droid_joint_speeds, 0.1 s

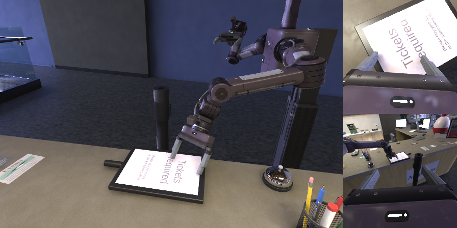R joints 52 40 -19 144 -65 -6 -76, 361 32 1236, 33 91 -24, 94 -34 1, 110. L joints 61 85 -72 78 -54 -26 -45, 485 681 902, 31 48 -82, 85 -53 1, 110. Torso joints 717. Camera 418 1261 1363, 18 -89 -42, -98 -20 -1

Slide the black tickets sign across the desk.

[0.00, 0.00, -0.01, 0.00, 0.00, 0.00, 0.00, 0.00, 0.00, -0.10, 0.06, 0.36, -0.25, -0.28, 0.41, 0.00, 0.000]
